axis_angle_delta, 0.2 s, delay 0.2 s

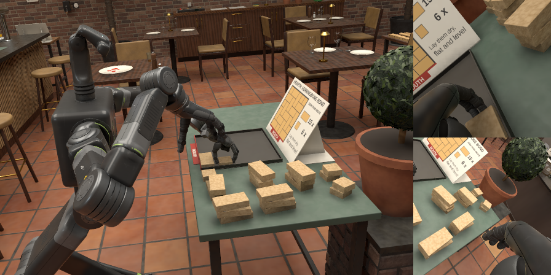R 331 -290 349, 0 0 -100, 94 35 0, 96, tips 15 -12 123, 21 106 124, 4 106 125, -13 107 122, -28 104 102. L 505 191 26, 0 0 -100, -100 8 0, 55, tips 14 -12 124, 24 -81 125, 6 -82 125, -10 -43 56, -22 -42 51. Base. Camera 198 -1231 783, 15 90 -41, 98 -19 -7

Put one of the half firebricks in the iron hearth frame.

right position: 0.0 0.0 0.0; rotation: 1.00 0.07 -0.01 0.1
left position: 0.1 0.0 1.0; rotation: 0.08 1.00 0.00 11.6; gripper: 6.6; thumb: 0.1 0.6 0.0; index: 0.0 -0.5 0.0; middle: 0.0 -0.5 0.0; ring: 0.0 0.1 0.2; little: 0.0 0.0 0.3
base: 0.0 0.0 0.0
